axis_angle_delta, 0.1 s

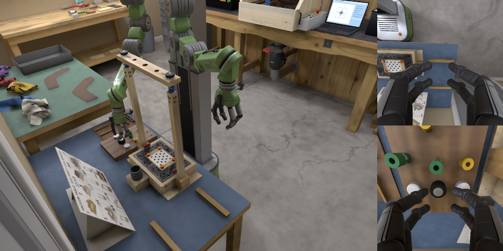R 428 -1 751, 14 -1 -99, 1 100 -1, 42, tips 18 -29 147, 18 29 147, -18 29 146, -18 -29 146. L 242 631 1060, -1 0 -100, 0 100 0, 30, tips 18 23 147, 18 -23 147, -18 -23 147, -18 23 146. Base. Camera 871 1175 1663, -50 -62 -60, -75 66 -6

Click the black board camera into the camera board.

right position: -0.1 0.0 -0.7; rotation: 0.61 -0.78 0.11 0.3; thumb: 0.0 0.0 0.0; index: 0.0 0.0 0.0; middle: 0.0 0.0 0.0; ring: 0.0 0.0 0.0
left position: -0.2 0.1 0.0; rotation: -0.39 -0.90 0.19 0.1; gripper: 2.9; thumb: 0.0 0.0 0.0; index: 0.0 0.0 0.0; middle: 0.0 0.0 0.0; ring: 0.0 0.0 0.0
base: 0.0 0.0 0.0
